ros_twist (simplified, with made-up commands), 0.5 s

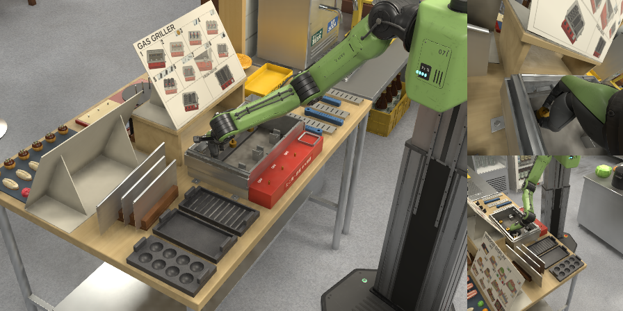R 374 -555 870, 0 -1 -100, -51 -86 1, 9, tips 10 29 124, 15 63 125, 7 43 67, -10 41 58. Base. Camera 1318 616 2008, -53 -60 -60, -75 66 0

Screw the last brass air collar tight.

twist: {linear: {x: 0.001, y: 0.001, z: 0.002}, angular: {x: 0.01, y: 0.01, z: -0.57}}
gripper: {position: 0.000}
thumb: {thumb_x: 0.003, thumb_y: 0.002, thumb_z: 0.000}
index: {index_x: -0.002, index_y: 0.002, index_z: 0.002}
middle: {middle_x: 0.000, middle_y: 0.002, middle_z: -0.004}
ring: {ring_x: 0.000, ring_y: 0.002, ring_z: -0.003}
cmd_vel: {linear: {x: 0.000, y: 0.000}, angular: {z: 0.000}}
